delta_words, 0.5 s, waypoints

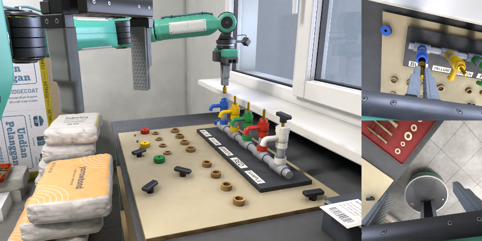R -75 59 327, 0 100 0, -41 0 -91, 110. L 159 187 1130, -1 100 0, 28 0 -96, 6. Base. Camera 403, 0 28 96, 100 2 0

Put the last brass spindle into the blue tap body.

R right 0 tipaway 0 L down 25 cw 1 close 6 B500500500
